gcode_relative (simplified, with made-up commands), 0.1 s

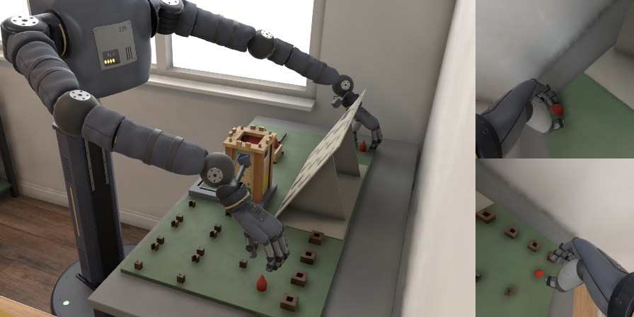R 746 -126 104, 0 0 -100, 96 27 0, 34, tips 15 22 125, 21 71 125, 4 72 125, -12 72 122, -28 73 109. L 601 633 30, 0 -1 -100, -99 -16 0, 33, tips 15 -23 124, 21 -71 125, 4 -71 125, -13 -72 122, -27 -74 110. Base. Camera 1214 -785 784, -56 68 -48, 76 65 2

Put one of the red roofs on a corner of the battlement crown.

T1 G91 G1 X0.0 Y0.0 Z0.0 A0.0 B0.0 C0.0 S34.2
T2 G91 G1 X0.0 Y0.0 Z0.0 A0.0 B0.0 C0.0 S25.4
T2 M100 (thumb) -0.1 -4.6 0.0
T2 M100 (index) 0.0 4.6 0.0
T2 M100 (middle) 0.0 2.0 0.0
T2 M100 (ring) 0.0 2.5 0.0
T2 M100 (little) 0.0 4.4 0.0
